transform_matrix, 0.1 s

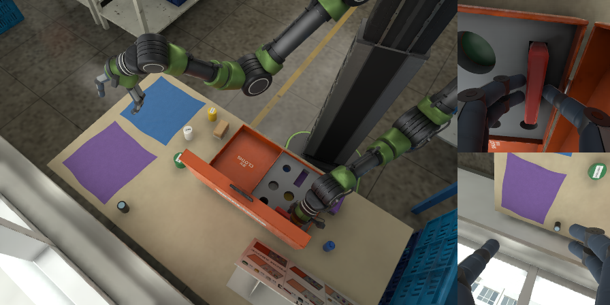R 504 -752 1208, 20 -28 -94, -4 95 -29, 85, tips 0 -52 145, 12 51 146, -12 51 146. L 546 -152 851, -8 -19 -98, 96 -29 -2, 19, tips 0 18 145, 12 -18 146, -12 -18 146. Base. Camera 921 -260 1964, -43 -15 -89, -35 94 1
right matrix: -0.979 -0.039 0.198 0.504 -0.095 0.955 -0.281 -0.752 -0.178 -0.294 -0.939 1.208; gripper: 0.085; thumb: 0.000 -0.052 0.145; index: 0.012 0.051 0.146; middle: -0.012 0.051 0.146
left matrix: 0.276 0.958 -0.081 0.546 0.939 -0.287 -0.191 -0.152 -0.206 -0.023 -0.978 0.851; gripper: 0.019; thumb: 0.000 0.018 0.145; index: 0.012 -0.018 0.146; middle: -0.012 -0.018 0.146
base: 0.000 0.000 0.000

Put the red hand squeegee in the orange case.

right matrix: -0.979 -0.040 0.198 0.504 -0.095 0.955 -0.281 -0.751 -0.178 -0.294 -0.939 1.209; index: 0.012 0.050 0.146; middle: -0.012 0.050 0.146
left matrix: 0.276 0.958 -0.081 0.546 0.939 -0.287 -0.192 -0.152 -0.207 -0.023 -0.978 0.851; gripper: 0.025; thumb: 0.000 0.022 0.145; index: 0.012 -0.021 0.147; middle: -0.012 -0.021 0.147
